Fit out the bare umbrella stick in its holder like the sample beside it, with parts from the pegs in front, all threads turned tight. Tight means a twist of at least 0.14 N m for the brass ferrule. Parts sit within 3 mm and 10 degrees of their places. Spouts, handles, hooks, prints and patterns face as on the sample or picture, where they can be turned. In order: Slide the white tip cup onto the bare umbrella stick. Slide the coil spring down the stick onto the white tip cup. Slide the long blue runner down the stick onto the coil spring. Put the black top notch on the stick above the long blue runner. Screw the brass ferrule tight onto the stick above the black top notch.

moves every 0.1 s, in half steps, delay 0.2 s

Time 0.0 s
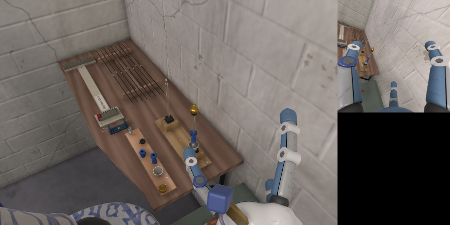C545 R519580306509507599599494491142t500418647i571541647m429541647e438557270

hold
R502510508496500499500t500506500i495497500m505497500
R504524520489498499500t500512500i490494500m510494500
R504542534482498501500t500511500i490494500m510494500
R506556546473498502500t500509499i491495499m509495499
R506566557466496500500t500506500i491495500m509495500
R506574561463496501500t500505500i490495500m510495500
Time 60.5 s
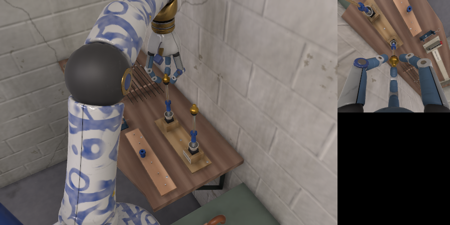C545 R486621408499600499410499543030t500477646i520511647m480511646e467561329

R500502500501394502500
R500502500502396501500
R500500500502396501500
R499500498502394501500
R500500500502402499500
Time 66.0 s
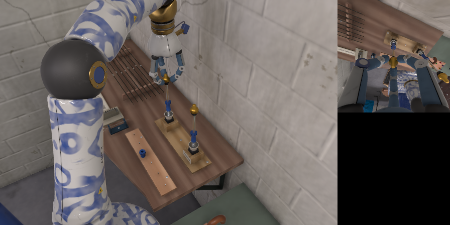C545 R486622408499600499553500415025t500479646i516509646m481510647e457561333

R500500500501392502500t500499500
R499500498501390502500t500498501
R500500500501390502500i501501500m499501500
R500498500501392502500i501501500
R500500500501392502500
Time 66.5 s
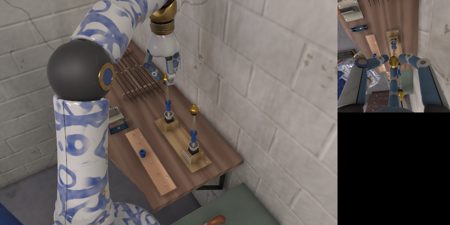C545 R486622408499600499600501502028t500478646i519510646m481511647e460561332

R500500500501392502500
R502500499501392502500
R502500499501390502500
R500500500501390502500
R500500500501392502500
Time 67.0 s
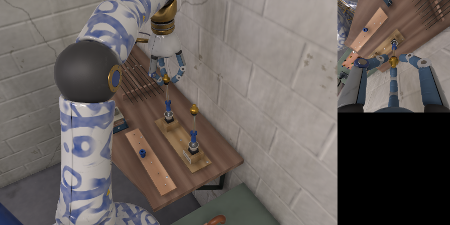C545 R486622408499600499550501587030t500478646i520511646m480512647e463561331

R500498500501392502500
R500498500501390502500
R500500500501392502500
R500500500501392502500
R499500498501390502500
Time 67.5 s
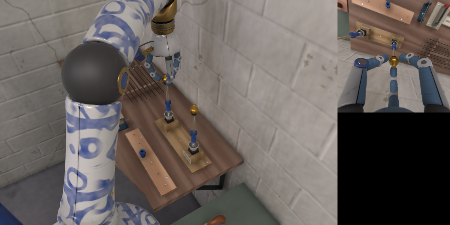C545 R486622408499600499452501588030t500478646i520511646m480512647e466561330

R499500498501390502500
R500500500502392501500e504500499
R500500500502392501500
R500498500501392502500
R500500500501392502500
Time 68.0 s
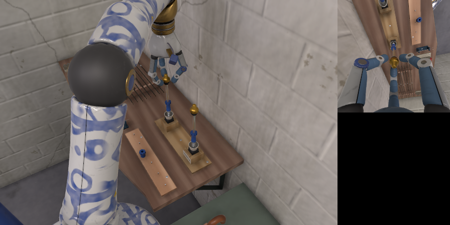C545 R486622408499600499400499504030t500478646i520511646m480512647e468561329

R500500500501390502500
R500498500502390501500
R500498500502400501500
R499500498501438502500
R500500500500478500500
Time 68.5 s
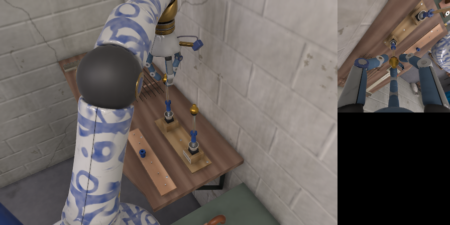C545 R486621408499600499437499423030t500478646i520511646m480512647e471562329

hold
R500500500
Rt500502500i498499500m502499500
R500500500500502500500t500504500i496498500m504498500
R500500500500506500500t500504500
R500500500500516500500t500504500i496498500m504497500
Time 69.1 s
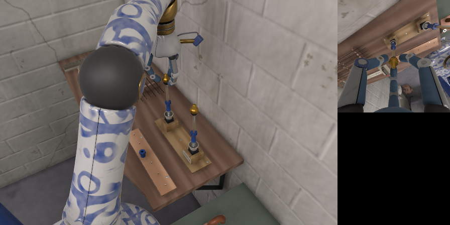C545 R486622408499600499452499412028t500479646i519511646m481511647e471562328

R500500500500532500500i498499500m502499500
R500500500499564498500t500503499i496498498m505497498
R502500499498592499500t500506498i492495496m509495496
R500500500498604499500t500507497i490495495m510494495
R500498500499608498500t500507496i490496495m510493494
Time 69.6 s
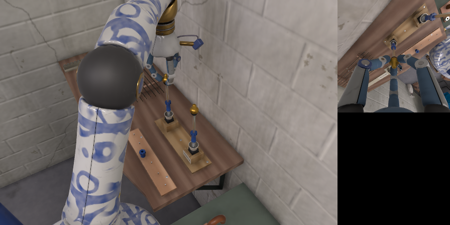C545 R486622408499600499423499436019t500483646i515508646m485509646e470562329

R500498500499608498500t500508496i489496495m510492494
R500498500499608498500
R500498500499608498500t500507497
R500498500499608498500
R500498500500608500500
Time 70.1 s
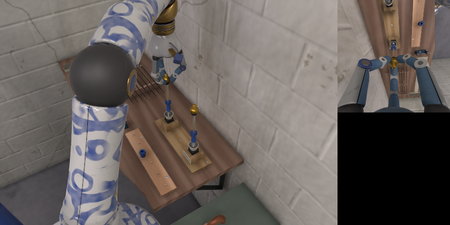C545 R486622408499600499405500531016t500484646i514507645m486509646e467561330

R500498500500608500500
R500498500498608499500
R500498500498608499500
R500498500499608498500i489497495
R499498498499608498500
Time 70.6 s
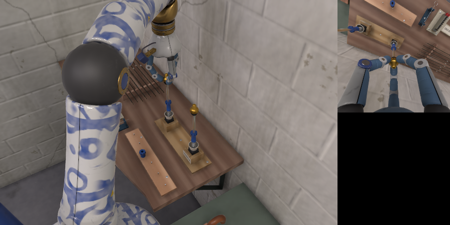C545 R486622408499600499477501597016t500484646i514507645m486508646e464561331

R499498498499608498500
R500498500499608498500
R500498500499608498500
R500498500499608498500
R500498500500608500500
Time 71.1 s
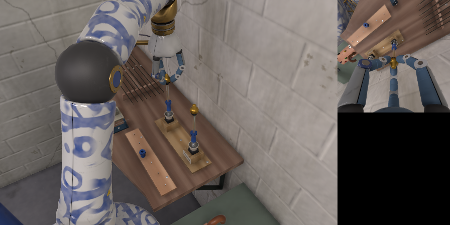C545 R486622408500600499571501570016t500484646i514507645m486508646e462561331

R500498500500608500500
R500498500499608498500t500508496i489498495m510492494
R499498498499608498500
R499498498499608498500
R500498500498608499500
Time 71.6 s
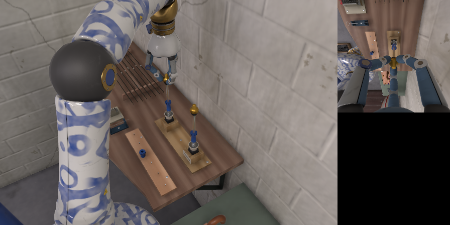C545 R486622408499600499597501476016t500484646i514507645m485508646e459561332

R500498500498608499500
R500498500499608498500
R499498498499608498500e483500505
R500498500499600498500
R500498500499562498500
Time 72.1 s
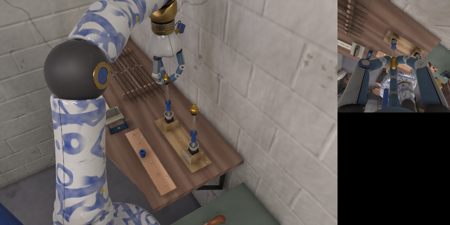C545 R486622408499600499530500405016t500484645i513508645m485508646e456561333

R502498499500522500500
R500498500500504500500
hold
hold
hold
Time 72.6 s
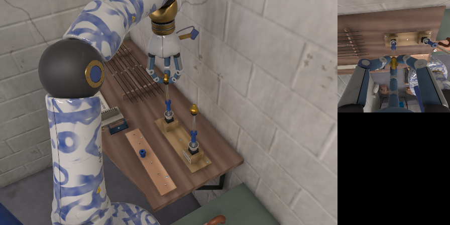C545 R486622408499600499492499400016t500484645i513508645m485508646e455562334

hold
hold
R499496498
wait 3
R500498500500498500500t500504498i495498498m506496497
R500498500500494500500t500499500i499500500m501500500
R500498500500484500500i501501500m499500500
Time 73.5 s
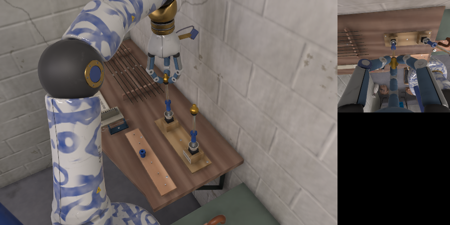C545 R486622408499600499492499400016t500484645i513508645m485508646e455561334

R500498500500468500500t500499500i501501500m499501500
R500498500501436502500t500498500i502501500m499501500
R502500499501408502500t500497500i503501500m498501500
R499500498501394502500
R499500498501392502500
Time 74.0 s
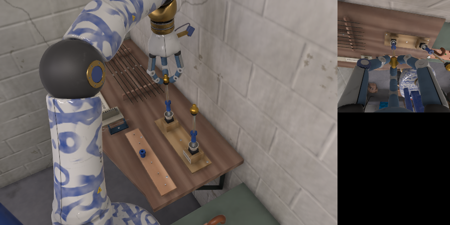C545 R486621408499600499530499405022t500482646i515509646m483509647e457561333

R500500500501392502500t500498500i502501500m499501499
R500500500501390502500m499501500
R500500500501390502500t500498501i502501501
R500500500501392502500
R502500499501392502500
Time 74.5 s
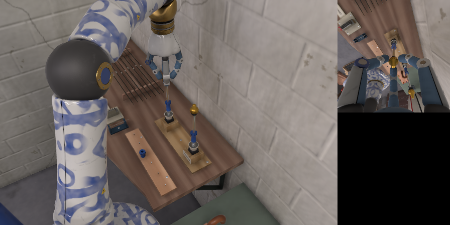C545 R486621408500600499597500476027t500478646i518510646m481511646e459561332

R502498499501392502500
R500498500501392504500
R500500500501392502500
R500500500501392502500
R500500500501390502500
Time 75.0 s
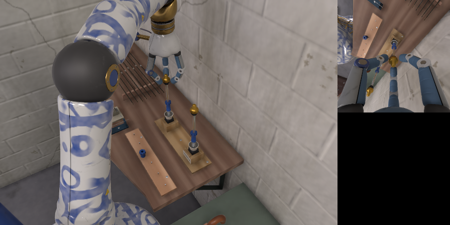C545 R486621408499600499571501571029t500477647i520511647m481511647e462561331

R500500500501390502500
R500500500501392502500
R500500500501392502500
R500500500501390502500
R500500500501390502500
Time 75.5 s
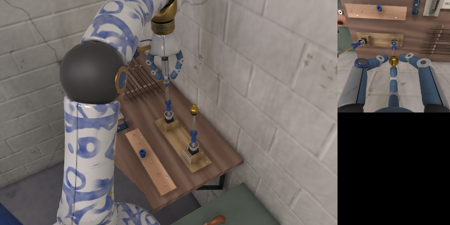C545 R486621408499600499476501597029t500477647i520511647m481511647e465561330

R500500500502392501500
R500498500502392501500
R500498500501392502500e504500499
R500500500501392502500
R499500498501390502500
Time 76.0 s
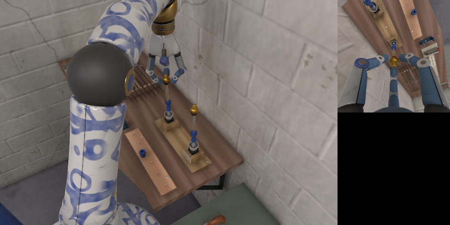C545 R486621408499600499404500529029t500477647i520511647m481511647e468561330

R501500498501390502500
R500500500502392501500
R500498500502392501500
R500498500501398502500
R500500500500436500500
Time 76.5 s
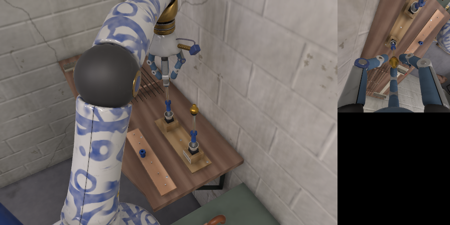C545 R486622408499600499426499433029t500477647i520511647m481511647e471562329

hold
hold
hold
hold
hold
R500500500501502502500t500505500i495497500m505498500
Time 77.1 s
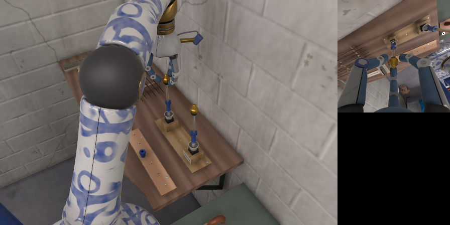C545 R486621408500600499456499410029t500477647i520511647m481511647e472562329

R500500500500506500500
R500500500500516500500t500505500i495497500m505497500
R500500500500532500500t500501499i498499499m501499499
R500500500499564498500t500505497i493496496m507496496
R500500500499594498500t500510495i487493492m513492492
R500500500499606498500t500515493i481490489m518489489
